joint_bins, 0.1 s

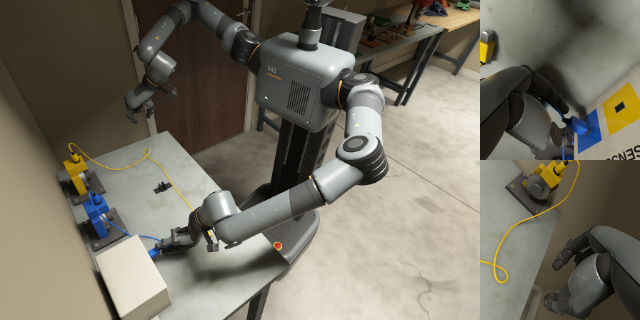R joints 95 115 -100 125 -116 67 -128, 449 -403 150, -12 -25 -96, 94 -33 -3, 19, tips 16 21 124, 26 71 125, 6 43 75, -13 40 67. L joints 84 46 -106 73 -53 22 -6, 694 20 51, 77 -57 -28, 38 6 92, 10, tips 17 -28 124, 25 -64 125, 6 -44 75, -13 -40 66. Torso joints 599. Base. Camera 881 416 769, -57 -45 -69, -65 75 5

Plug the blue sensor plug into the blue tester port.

128 128 128 128 128 128 128 52 128 128 128 128 128 128 128 128 128 128 128 128 129 128 126 129 128 128 132 25 128 128 128 128 128 128 128 128 128 128 128 128 128 128 128 128
